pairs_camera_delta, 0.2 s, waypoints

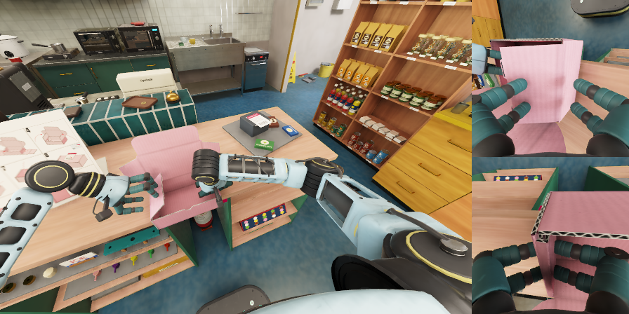R -76 111 590, -1 40 92, -93 34 -16, 3, tips 19 -10 107, 19 9 106, -19 9 105, -19 -10 107. L -268 128 492, 56 40 73, -74 64 22, 56, tips 19 36 119, 19 -36 119, -19 -36 119, -19 36 119. Base. Head -20 45. Camera 1386, 0 -71 -71

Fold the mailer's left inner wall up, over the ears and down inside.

R: position x=+1 y=+5 z=+6 rotation rx=+0.1 ry=+0.1 rz=-0.2 grip=-3 thumb thumb_x=+0 thumb_y=+8 thumb_z=-5 index index_x=+0 index_y=-13 index_z=-9 middle middle_x=+0 middle_y=-13 middle_z=-9 ring ring_x=+0 ring_y=+14 ring_z=-11 | L: position x=+10 y=+7 z=+14 rotation rx=-1.5 ry=-2.8 rz=+2.8 grip=+1 thumb thumb_x=+0 thumb_y=+0 thumb_z=+0 index index_x=+0 index_y=+0 index_z=+0 middle middle_x=+0 middle_y=-3 middle_z=+1 ring ring_x=+0 ring_y=+0 ring_z=+0 | base forward=+0 left=+0 turn_left=+0.0 | head pan=+0.7 tilt=-0.1
